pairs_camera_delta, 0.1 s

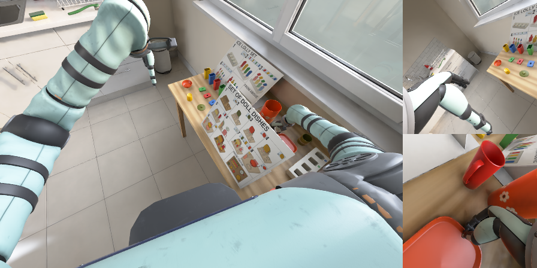R 423 9 835, 17 81 56, -38 -47 80, 0, tips 13 35 104, 17 43 104, 4 43 104. L -160 -198 466, -2 51 86, 33 81 -48, 81, tips 13 10 103, 18 -89 104, 3 -89 105. Base. Camera 727, 2 -51 -86

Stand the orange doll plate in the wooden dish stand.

R: position x=+0 y=-4 z=-6 rotation rx=+0.0 ry=+0.0 rz=+0.1 thumb thumb_x=+6 thumb_y=+35 thumb_z=-24 index index_x=-1 index_y=-23 index_z=-14 middle middle_x=+0 middle_y=-13 middle_z=-8 | L: position x=+0 y=+0 z=+0 rotation rx=+0.1 ry=+0.0 rz=+0.0 | base forward=+0 left=+0 turn_left=+0.0
